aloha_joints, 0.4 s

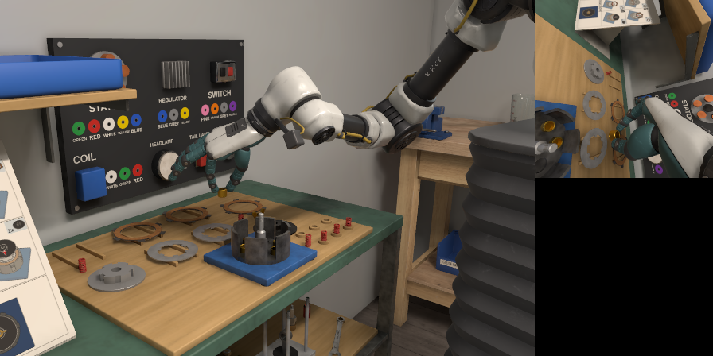R joints -8 39 118 -3 -83 29, 382 -477 142, -10 -42 -90, 93 -37 7, 53, tips 18 32 126, 22 60 127, 4 139 114, -16 134 108, -35 118 91. Torso joints 437. Base. Camera 834 285 405, -57 -78 -27, -81 59 1
[-0.141, 0.686, 2.052, -0.051, -1.446, 0.507, 0.55, 0.018, 0.032, 0.126, 0.022, 0.060, 0.127, 0.004, 0.139, 0.114, -0.016, 0.134, 0.108, -0.035, 0.118, 0.091, 0.437, 0.000, 0.000, 0.000]

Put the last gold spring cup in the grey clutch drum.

[-0.046, 0.367, 2.067, -0.404, -1.686, 0.491, 0.40, 0.019, 0.036, 0.125, 0.021, 0.056, 0.126, 0.004, 0.139, 0.114, -0.016, 0.134, 0.108, -0.034, 0.118, 0.091, 0.437, 0.000, 0.000, 0.000]
